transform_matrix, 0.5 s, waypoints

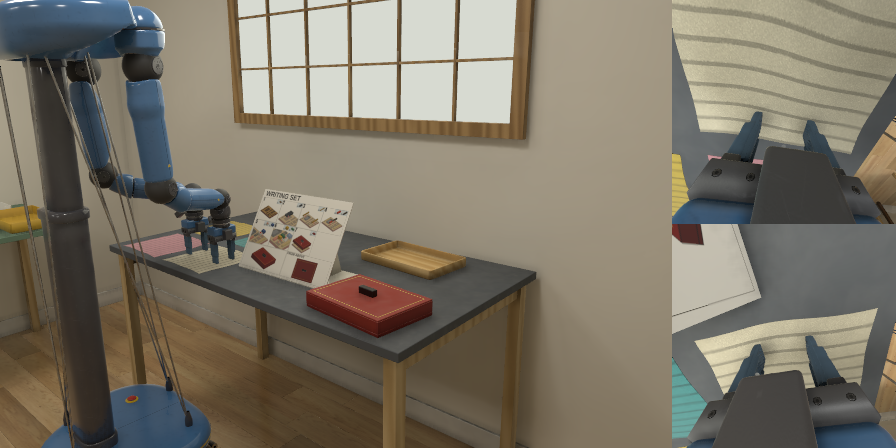R 389 -88 22, 0 0 -100, -100 -2 0, 60. L 383 86 22, 0 0 -100, -100 -2 0, 60. Base. Camera -724 -1817 654, 68 69 -25, 71 -70 -2
right matrix: 0.020 -1.000 -0.003 0.389 -1.000 -0.020 0.000 -0.088 0.000 0.003 -1.000 0.022; gripper: 0.060
left matrix: 0.024 -1.000 -0.003 0.383 -1.000 -0.024 -0.005 0.086 0.005 0.003 -1.000 0.022; gripper: 0.060
base: 0.000 0.000 0.000

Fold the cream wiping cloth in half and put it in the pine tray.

right matrix: 0.020 -1.000 -0.003 0.389 -1.000 -0.020 0.000 -0.088 0.000 0.003 -1.000 0.014
left matrix: 0.024 -1.000 -0.003 0.384 -1.000 -0.024 -0.005 0.086 0.005 0.003 -1.000 0.014
